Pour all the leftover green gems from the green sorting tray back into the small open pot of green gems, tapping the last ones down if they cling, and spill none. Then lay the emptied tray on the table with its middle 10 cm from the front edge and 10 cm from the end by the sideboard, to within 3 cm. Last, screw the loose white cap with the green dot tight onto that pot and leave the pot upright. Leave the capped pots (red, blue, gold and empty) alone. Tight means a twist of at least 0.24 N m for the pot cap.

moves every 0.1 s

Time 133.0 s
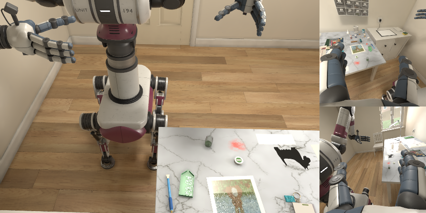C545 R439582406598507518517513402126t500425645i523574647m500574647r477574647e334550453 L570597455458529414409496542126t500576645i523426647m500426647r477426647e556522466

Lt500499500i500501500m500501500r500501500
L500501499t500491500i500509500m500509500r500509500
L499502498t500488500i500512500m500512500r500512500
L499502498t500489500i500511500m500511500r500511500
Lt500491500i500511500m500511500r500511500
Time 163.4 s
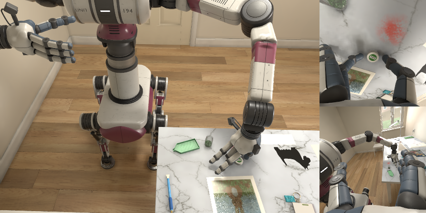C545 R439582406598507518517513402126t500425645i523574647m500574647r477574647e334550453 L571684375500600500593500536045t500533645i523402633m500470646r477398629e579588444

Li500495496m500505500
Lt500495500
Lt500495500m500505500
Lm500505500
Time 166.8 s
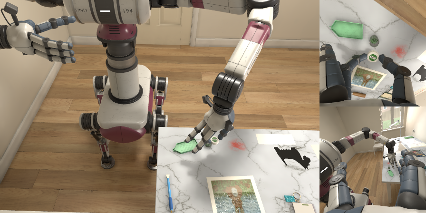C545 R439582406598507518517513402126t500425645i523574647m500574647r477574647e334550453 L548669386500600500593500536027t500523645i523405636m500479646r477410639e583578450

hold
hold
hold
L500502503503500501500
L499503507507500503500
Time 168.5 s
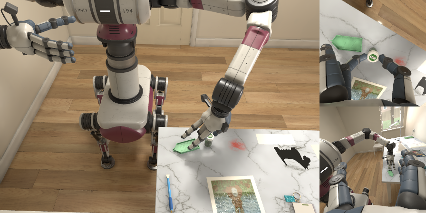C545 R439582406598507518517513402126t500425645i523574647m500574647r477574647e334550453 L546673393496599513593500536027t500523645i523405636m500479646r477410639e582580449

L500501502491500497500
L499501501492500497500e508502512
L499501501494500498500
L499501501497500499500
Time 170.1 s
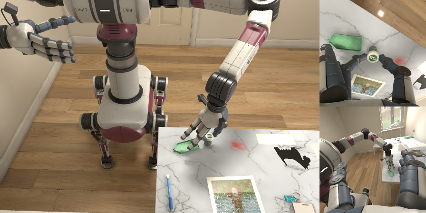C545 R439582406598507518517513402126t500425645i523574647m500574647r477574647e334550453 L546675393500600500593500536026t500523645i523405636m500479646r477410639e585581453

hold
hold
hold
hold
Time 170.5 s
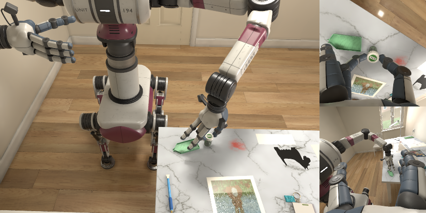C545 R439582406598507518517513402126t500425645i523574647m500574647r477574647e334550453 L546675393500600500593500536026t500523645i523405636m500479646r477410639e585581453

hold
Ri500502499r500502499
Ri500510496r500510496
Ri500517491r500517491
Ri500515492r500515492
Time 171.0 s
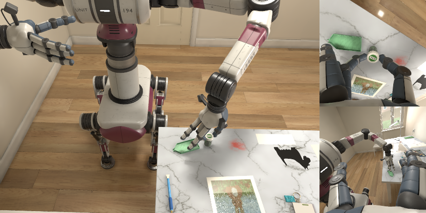C545 R439582406598507518517513402126t500425645i523585641m500574647r477585641e334550453 L546675393500600500593500536026t500523645i523405636m500479646r477410639e585581453

Ri500516490r500516490
Ri500515489r500515489
hold
hold
Ri500504497r500504497
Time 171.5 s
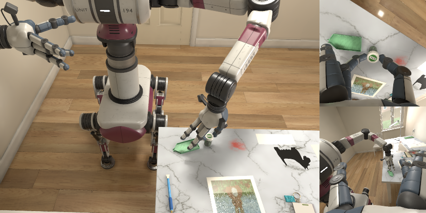C545 R439582406598507518517513402126t500424645i523600632m500574647r477600632e334550453 L546675393500600500593500536026t500523645i523405636m500479646r477410639e585581453

R501501500t500509500i500503497m500492500r500503497 Lt500491497m500516494r500495496
R502502500t500512500i500502498m500488500r500502498 Lt500481493m500529487
R505504500500501500500t500511500m500489500 L500502500t500473488i500502501m500540478r500497498
R507507500500502500500t500509499m500490499 L500504500i500504503r500499499
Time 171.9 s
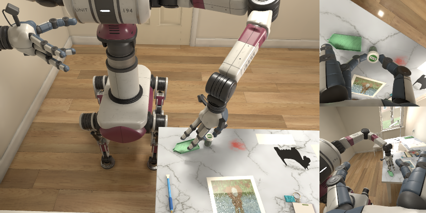C545 R440583406598507518516513402110t500435646i523602629m500562647r477602629e334550452 L546675393500600500593500536024t500522644i523406636m500481646r477410639e585581453

R510510500499503500500t500507499m500489499 L500505500i500504503
R512512499499504500500t500507500m500489500 L501505500i500505504r500501501
R515515499499504500500t500506500m500488500 L501506500500505500500i500503502
R517517499499504500500t500507500m500487500 L500505500500514500500
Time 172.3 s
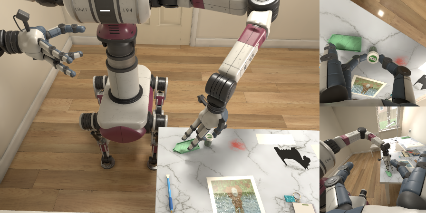C545 R445588406599507513512512401090t500442645i523602629m500550647r477602629e335553450 L546676393500600500594500533023t500522644i523411640m500481645r477412641e585581452

R519519500499505499500t500508500m500488500 L500505501500527500500
R521521499499506499500t500509500m500488500 L501505501500540500500i500501501
R522523500499506500500t500509500m500495500 L501505501500548500500
R524525500499507500500t500509500m500495500 L501505501500552500500
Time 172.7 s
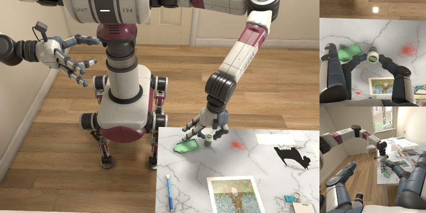C545 R452595406600506506505510401070t500450645i523602629m500537647r477602629e336560444 L546676393500600500600500491023t500522644i523411640m500481645r477411640e585581452

R525526500498507499500t500509500m500497500 L500505501500554500500i500500499
R526528499498507499500t500509500 L500505501500554499500
R527530499498508500500t500510500 L501505501500554499500
R528531500499508500500t500506499i500498501m500488498r500498501 L501505501501554500500
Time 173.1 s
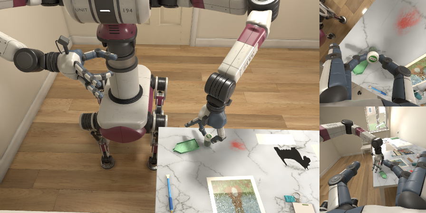C545 R464608406600505494494507400055t500461645i523602629m500534647r477602629e338576437 L546676393500600499557499418023t500522644i523415643m500481645r477411640e585581452

R528532500499508499500t500502500i500501500m500499500r500501500 L501505501501553500500
R528533499498508499500t500506499i500500501m500493499r500500501 L501505501500552500500e501504501
R526533500498508499500t500502500i500501499m500505501r500501499 L501505502500550500500e502506502
R525531500499507499500 L502505502500547499500e501503501
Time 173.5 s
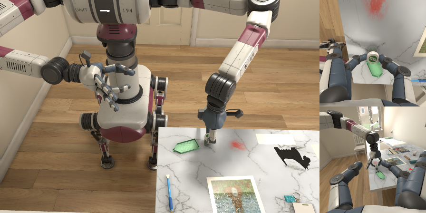C545 R476622406599504484484505401045t500466645i523603629m500528646r477603629e343609436 L546676394499600500486500401023t500522644i523416643m500481645r477411640e585582453

R523531498499507499500i500500499r500500499 L502505501500546499500
R524533498498508499500i500502498r500502498 L501505501500549500500
R525536499498508499500i500502498r500502498 L501505501501552500500
R526536498499508499500 L502505501501553500500
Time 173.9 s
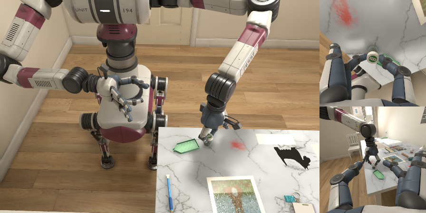C545 R485634405597503475475503403049t500466645i523599633m500532647r477599633e355641446 L546676394500600500432500427023t500522644i523416643m500481645r477411640e585581453

R526535499499508500500 L502505500500554500500
R525534500499507500500i500502498r500502498e536542532 L502505500500554500500
R523532500499506499500 L502505501500554500500
R521530500499506499500 L501505500500553500500
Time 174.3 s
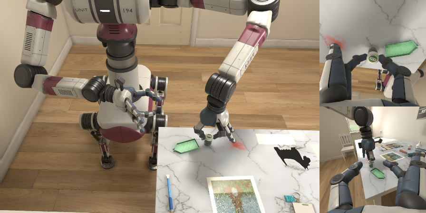C545 R496648405594502466466502406049t500465645i523597634m500533647r477597634e370658457 L546676394500600500400500495023t500522644i523416643m500481645r477411640e585581453

R519527500499506500500i500503497r500503497 L501505500500553500500
R518524500499505500500 L501505500500554500500
R516522499499504500500 L501505500501554500500
R513518500499504500500 L501505500501554500500e501504501
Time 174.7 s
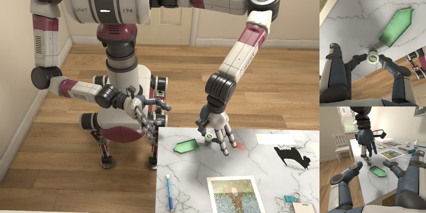C545 R504660405591500458458501409049t500465645i523595636m500533647r477595636e381665465 L546676394500600500432500574023t500522644i523416643m500481645r477411640e585581452

R510514500i500505496r500505496 L501505500500552500500
R507510500500502500500 L501505500500544500500
R504507499 L501505500501533500500
R502503499500501500500i500504496r500504496 L501505500501518500500
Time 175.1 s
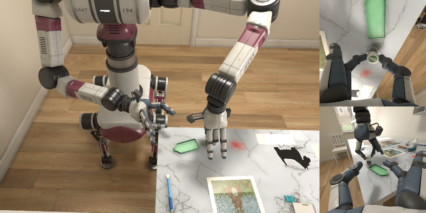C545 R507665405590500456456500410049t500465645i523599632m500533647r477599632e386667469 L546676393500600500489500599023t500522644i523416643m500481645r477411640e585582453

R501501499i500504497r500504497 L501505500500507500500
hold
hold
hold
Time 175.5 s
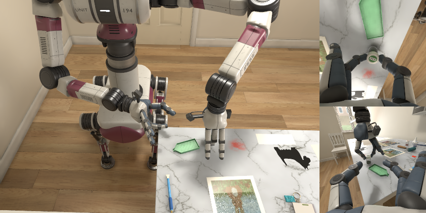C545 R507665405589500455455500411049t500465645i523602630m500533647r477602630e386667469 L546676393500600499495501600023t500522644i523416643m500481645r477411640e585582453

hold
L500502500
L500498500501498500500
L499493500501488500500
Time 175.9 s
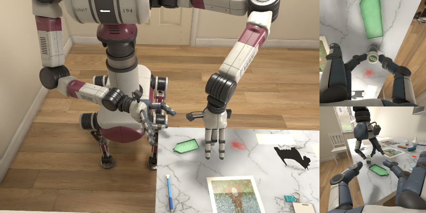C545 R508665404589500455455500411049t500465645i523603629m500533647r477603629e386667469 L546676393500600500494500600023t500522644i523416643m500481646r477411640e585582453

L498487500500477500500
L493482501500467500500
L489480501500460500500
L485479500500456500500
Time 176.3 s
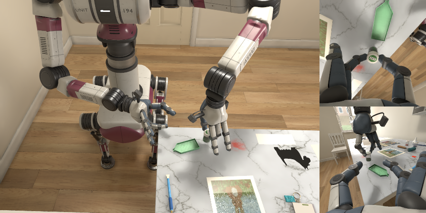C545 R508665404589500455455500411049t500465645i523603629m500533647r477603629e386667469 L543669394500600500451500587023t500522644i523416643m500481646r477411640e585579453

L482479501500456500500
R503501498 L480480501501456500500
R508501496 L479482500501456500500e494492493
R514500493 L480486500500456500500e494494493
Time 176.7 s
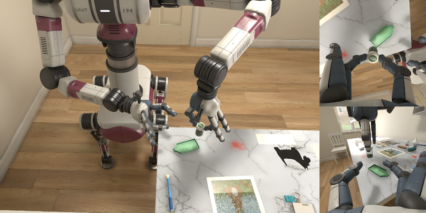C545 R509665403589500455455500411049t500465645i523603629m500533647r477603629e387667468 L535660394500600500408500540023t500522644i523416643m500481646r477411640e583575451

R520500491 L483490501500456500500e495494494
R524500489 L487494501500456500500e495495494
R526500487 L490498500500458500500
R525500488 L494500500500470501500
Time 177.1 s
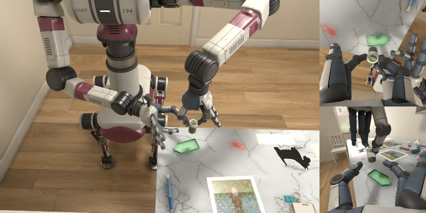C545 R519665399589500455455500411049t500465645i523603629m500533647r477603629e397665464 L529657394500600500402500478023t500522644i523416643m500481646r477411640e581572449

R522500490 L498500501500484501500
R517500492 L500501500500494500500
R511501494
R505500497
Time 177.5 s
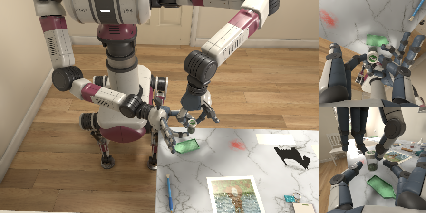C545 R526665395589500455455500411049t500465645i523603629m500533647r477603629e404662460 L529657394500600500407500464023t500522644i523416643m500481646r477411640e580572448

R502500499
hold
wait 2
Rt500505500m500495500
R501500499
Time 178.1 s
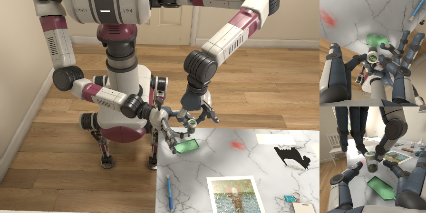C545 R527665395589500455455500411048t500466645i523603629m500532647r477603629e405662460 L529657394500600500407500464023t500522644i523416643m500481646r477411640e580572448

Rt500505500m500495500 L500500500500499500500
Rt500505500m500495500
Rt500505500m500495500
Rt500505500m500495500
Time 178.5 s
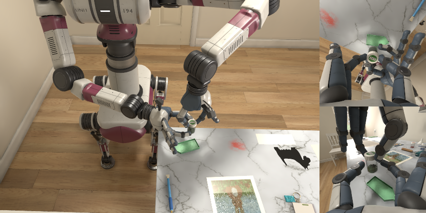C545 R527665395589500455455500411037t500471645i523603629m500526647r477603629e405661459 L529657394500600500407500463023t500522644i523416643m500481646r477411640e580572448

Rt500505500m500495500
Rt500505500m500495500
Rt500505500m500495500
Rt500505500m500495500
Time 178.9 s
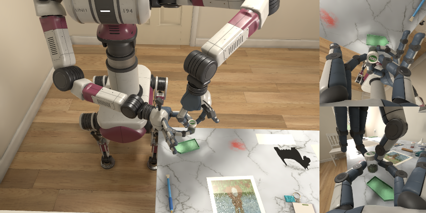C545 R527665395589500455455500411025t500477645i523603629m500520647r477603629e405661459 L529657394500600500407500463023t500522644i523416643m500481646r477411640e580572448

Rt500501500m500495500
Rt500506498i500499501m500491497r500499501 L500500500500503500500
Rt500516494i500495504m500476489r500495504 L500500500500516500500
Rt500526488i500494505m500464479r500494505 L500500500500530500500
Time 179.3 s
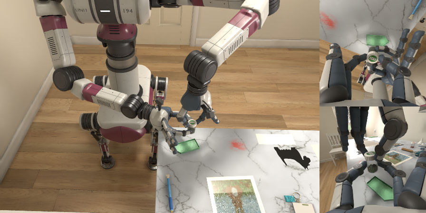C545 R527665395589500455455500411021t500478645i523601630m500517646r477601630e405661459 L529657394500600500404500472023t500522644i523416643m500481646r477411640e580572449

Rt500528486i500494505m500462477r500494505 L500500500500536500500
Rt500529486i500494505m500464479r500494505 L500500500500538500500
Ri500494505r500494505 L500500500500538500500
Ri500493505m500465481r500493505 L500500499500538500500
